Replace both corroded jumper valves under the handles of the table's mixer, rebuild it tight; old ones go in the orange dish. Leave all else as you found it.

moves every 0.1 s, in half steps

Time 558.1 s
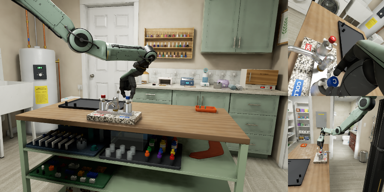C510 R479547509500600500417500556015t520533649i520581650m508552589r487548579e430480458

Rt500505500
Rt500504500i501496500
Rt500504500i501496500
Rt500499500i501495500
Rt500503499i500497499
Rt501509498i501493498m500500497r500501497
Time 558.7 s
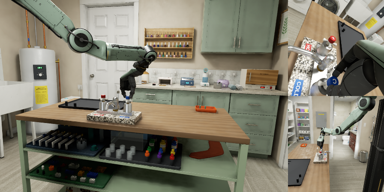C510 R479547509500600500417500556009t520536649i521576650m508552589r487548579e430480458

R500500500t501514496i501489496m500499496r500500496
hold
R500500500500512500500i502488497m500500496r500500497
R500500500500532500500t501513497i502488497m500500496r500500497
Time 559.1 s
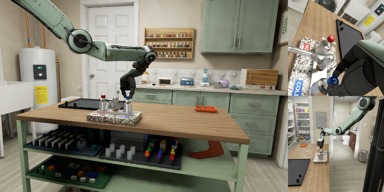C510 R479547509500600500422500562007t519538648i521576650m508552584r487548575e430481458

R498498501500552500500m500500496r500500497
R498500501500568500500m500500496r500501497
R500500500502578499500m500500496r500501497
R500500500502582499500
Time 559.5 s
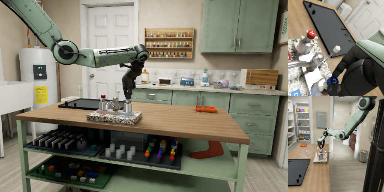C510 R479547509500600500464500593007t519538649i521576650m508552579r487549571e418493450

R500500500500582500500m500501497r500501497
R500500500500580500500
R500500500502580499500
R500500500502576499500t503513496m500501499r500502499
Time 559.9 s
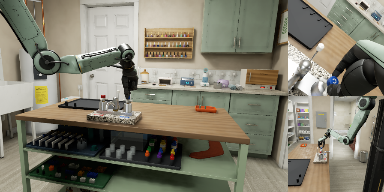C510 R479547509500600500524500597008t519538649i521576650m508553577r487550568e401504443

R500500500500570500500
R500500500499568498500
R500500500499566498500
R500500500500564500500
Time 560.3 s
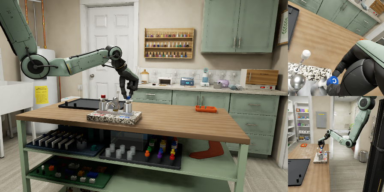C510 R479547509500600500568500573008t520538649i521576650m508554576r487552568e390508441

R500500500500562500500
R500500500500562500500
R500500500500564500500
R500500500498564501500
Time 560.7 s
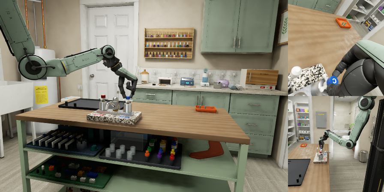C510 R479547509500600501594500533008t520538649i521576650m508554576r487552568e385509442

R500500500498564501500
R500500500500566500500
R500500500500568500500
R500500500498572501500
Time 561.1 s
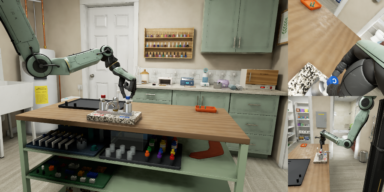C510 R479547509500600501598500483008t520538649i521576650m508554576r487552568e387507449

R500500500498576501500
R500502500498580501500
R500502500498582501500
R500500500498582501500
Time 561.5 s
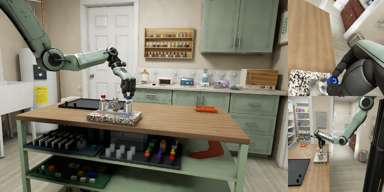C510 R478547509501600500571500429008t520538648i521576650m508554576r487552568e395501462

R502500499499582503500
R502500499499558503500
R499500498498524501500
R499500498
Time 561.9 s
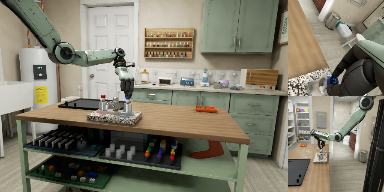C510 R479547509500600499543499410008t520537649i521576650m508554576r487552568e403493471

hold
Rt501512497i501490497
Rt500505499i500495499
R500500500501494502500t499500500i500501500
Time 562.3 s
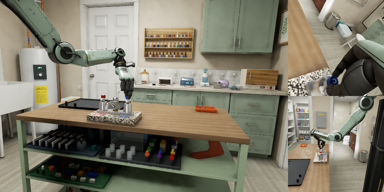C510 R479547509500600499543499410009t520537649i521576650m508554576r487552568e404492471

R499500498502480499500t500499500
R499500498502464499500i500501500
R499500498500446500500t500499500
R500500500500428500500t500499500i500502500
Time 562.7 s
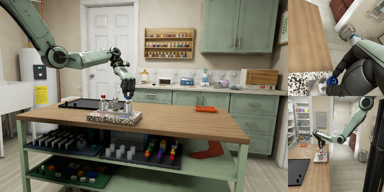C510 R479547509499600500570500429012t520535649i521578650m508554576r487552568e398498466

R500500500502420499500t500497500i500503500
R500500500502420499500
R500500500501420497500t500497500m500499503r500499503
R500500500501424497500m500500507r500498506
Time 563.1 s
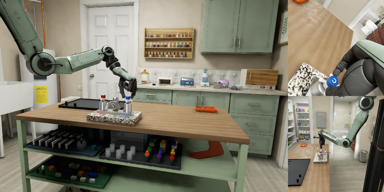C510 R479548508500600499598500481016t520532649i521580650m508553578r487551569e389506452

R500498500502428499500t499499500i499501500m500500507r500499506
R501498502502432499500m499500507r500499506
R501500502502436499500m499500503r500499506
R500500500503436501500m500500503r500498505
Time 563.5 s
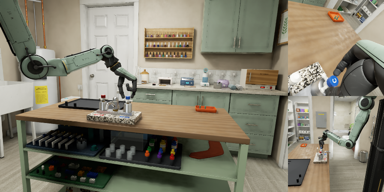C510 R478548509500600499595500532017t519531649i520582650m508553585r487549578e385509444

R500498500503436501500m500500503
R500500500502438499500
R500500500502438499500m500500502
R500500500503436501500m500500502
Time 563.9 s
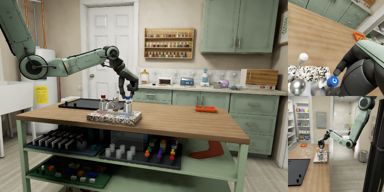C510 R478548509501600499569500572017t519531649i520582650m508553588r487548579e388509441

R502500499501436502500
R503498501501436502500
R501498502501432502500
R500500500500428500500
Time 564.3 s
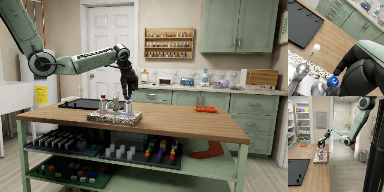C510 R479547509500600500526500597017t519531649i520582650m508553589r487548579e397505442

R502500499500426500500
R500500500501422502500
R500498500499418503500
R502498499498416501500
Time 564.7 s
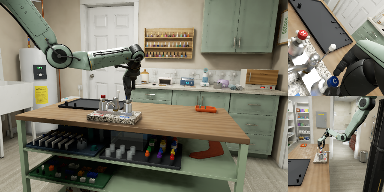C510 R479548509500600500466500594017t519531649i520582650m508553589r487548579e412497447

R503498501500418500500
R498500501500422500500
R498498501498426501500
R500498500498446501500
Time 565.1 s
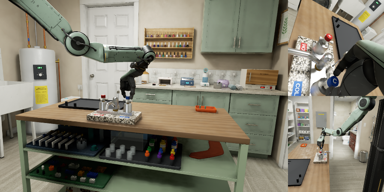C510 R479548509500600501424500565017t519531649i520582650m508553589r487548579e428483456

R500498500498476501500
hold
hold
Rt500501500
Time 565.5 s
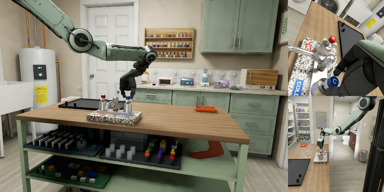C510 R478547508500600500418500557017t519531649i520582650m508553589r487548579e430480458

Rt500505500i500496500
Rt500506500i501495500
Rt500506500i501495500
Rt500505500i501495500
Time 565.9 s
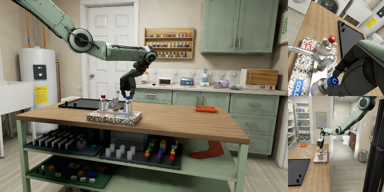C510 R479547509500600500418500557010t520536649i521578650m508553589r487548579e430480458

Rt500502499i500498499
Rt500506498i500494498m500500499r500500499
Rt501511497i501489497m500500496r500500496
Rt501513496i502488496
R500498500500512500500i502488497m500500496r500500496
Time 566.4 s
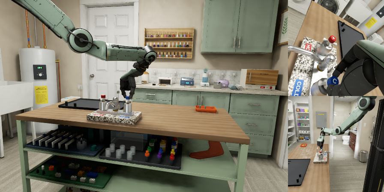C510 R479548509500600500418500557008t520537649i521576650m508553587r487548577e430480458

R500498500500530500500t501513497m500500496r500500497
R500498500502552499500t501513497m500500496r500500497
R500498500502568499500m500500496r500501497
R500500500500578500500
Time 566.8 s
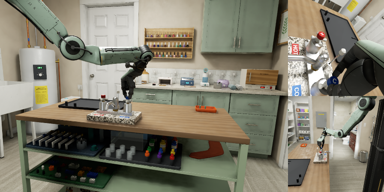C510 R479547509500600500443500582008t519538649i521576650m508553581r487549572e422490452

R500500500500582500500t502512496m500500496r500501497
R500500500500582500500
R500500500500582500500m500500497r500501497
R500498500502580499500t502512497m500501498
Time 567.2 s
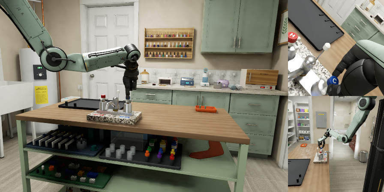C510 R479548509499600500502501600008t519537648i521576650m508553577r487550569e406501444

R500498500501576497500
R500500500499570498500m500501499r500501499
R500500500500566500500
R500498500500566500500
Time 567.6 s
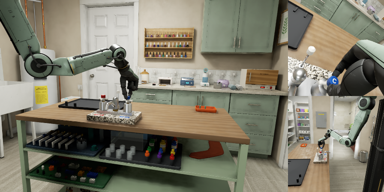C510 R479548509500600500554500584009t519537649i521576650m508554576r487551567e392507441

R500500500500564500500
R500500500500562500500
R500498500500562500500
R500500500499562498500
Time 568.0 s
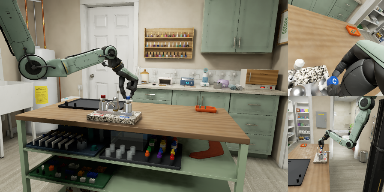C510 R479548509500600500584500555009t519537649i521576650m508554576r487551567e386509442

R500500500497562499500
R500500500498562501500
R500500500500564500500
R500500500500568500500
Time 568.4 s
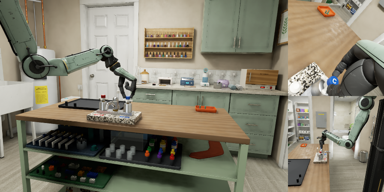C510 R479548509500600500600500504009t519537649i521575650m508554576r487551567e386508447

R500500500498572501500
R500500500498576501500
R500500500498580501500
R500500500498582501500t503513497
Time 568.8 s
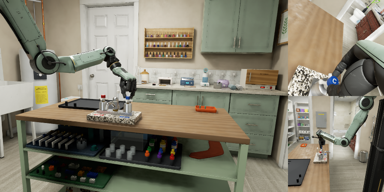C510 R479548509500600500590500456009t519537649i521576650m508554576r487551567e392503458

R500500500498582501500
R499500498501582502500
R499500498501562502500
R500500500498528501500
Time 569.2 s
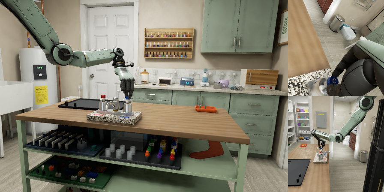C510 R479548509500600500545500411009t520537649i521576650m508554576r487551567e403493470

hold
hold
R500500500501496502500t502509498i501492498
R500500500501490502500t500503499i500498499
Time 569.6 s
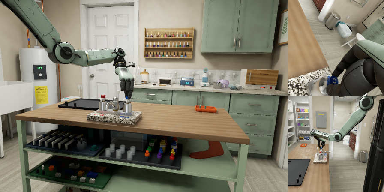C510 R479547509500600500543500410009t520537649i521576650m508554576r487551567e404493471

R500500500500476500500t499500500i500501500
R499500498500460500500t500499500
R499500498502440499500t500499500
R499500498502424499500t500499500i500501500
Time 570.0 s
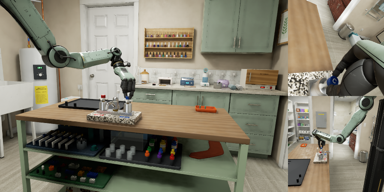C510 R479548509499600500568500427011t520535649i521577650m508554576r487551567e398498465

R499500498501418497500t500497500i500503500
R500500500501420497500t500496500i500504500
R500500500502424499500t500496500m500500501r500499501
R500500500502426499500i499501500m500499506r500498506
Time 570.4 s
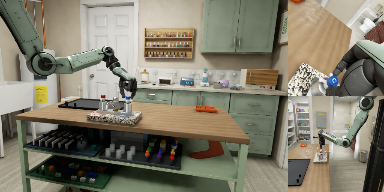C510 R479548509499600499598500478017t520531649i521581650m508554576r487551567e388506452

R500500500502428499500m500498509r500497508
R500498500502432499500m500498509r500498508
R500498500502436499500m500498505r500499506
R501500502502438499500m500499504r500500504
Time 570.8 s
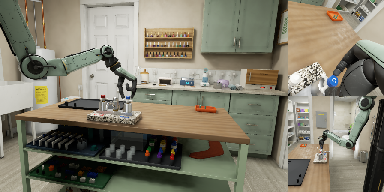C510 R478547509500600499596500530017t520531649i520581650m508551586r487548577e385509444

R500500500502438499500m500500503
R502500499503438501500t500501500
R502500499501438502500m499501501r500500501
R502500499500436500500m499501501
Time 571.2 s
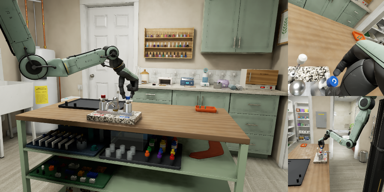C510 R478548509500600499571500570016t520531649i520581650m508551589r487548579e388508441

R500500500500436500500
R500500500501434502500m500501501
R500498500501430502500
R502498499501428502500
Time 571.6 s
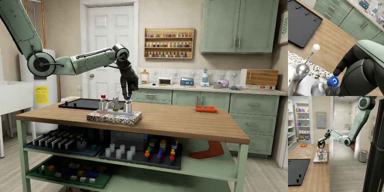C510 R478548509500600500535500594016t520531649i520581650m508552589r487548580e398505442

R502500499501424502500
R500500500500420500500
R501500502498418501500
R501500502498418501500
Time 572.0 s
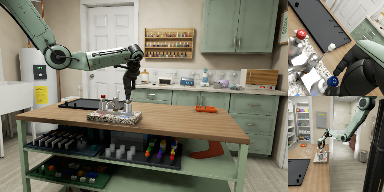C510 R479548509501600500469500595016t520531649i520581650m508552590r487548580e414496447

R500498500498418501500
R500498500498422501500
R500498500498430501500
R498498501498456501500
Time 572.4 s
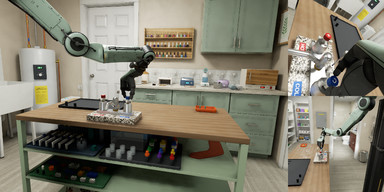C510 R479548509500600500422500563016t520531649i520581650m508552590r487548580e428482457

R498498501498484501500
hold
R499498498500500500500
Rt499502500i500498500
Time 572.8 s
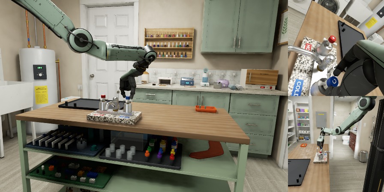C510 R478547509500600500417500557016t520531649i520581650m508552590r487548580e430480458

Rt499506500i500495500
Ri501494500
Rt500506500i501494500
Rt500501500i500497500
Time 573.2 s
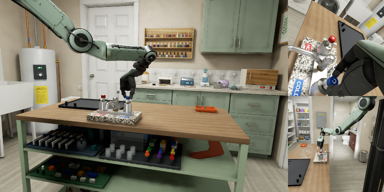C510 R479547509500600500418500557010t519536650i521577651m508552590r487548580e430480458

Rt500506498i500495498m500500499r500500499
Rt501510497i501491497m500500496r500500497
Rt502514496i502487496r500500496
R500500500500502500500m500500496r500500496
R500500500500518500500m500500496r500500496
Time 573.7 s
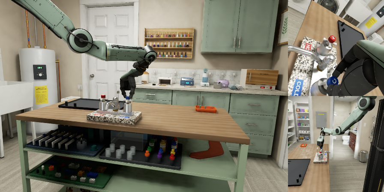C510 R479547509500600500419500558008t519537649i521575650m508553585r487548575e430480458

R500500500500538500500m500500496r500500497
R500500500500558500500m500500496r500500497
R499500498500572500500t501513496m500500496r500501497
R499500498502578499500
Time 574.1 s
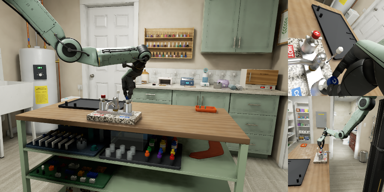C510 R479548509500600499454500589008t519537649i521576650m508553580r487549571e421491451

R500500500502582499500m500500497r500501497
R500500500500582500500m500500497
R500500500500580500500
R500500500502578499500t502513497m500501498r500502499
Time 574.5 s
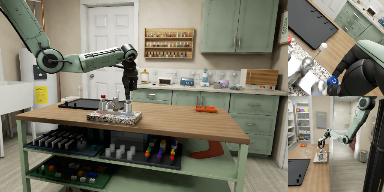C510 R479548509499600500513500599008t519537648i521576650m508553577r487550569e404502444

R500500500502574499500
R500500500500570500500
R500500500499568498500
R500500500499566498500
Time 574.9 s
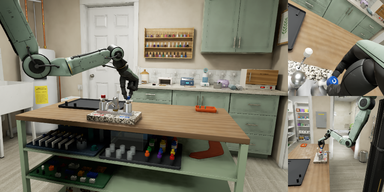C510 R479548509500600500562500578009t520537649i521576650m508554576r487551568e391507441

R500500500500564500500
R500500500500562500500
R500500500500560500500
R500502500500560500500
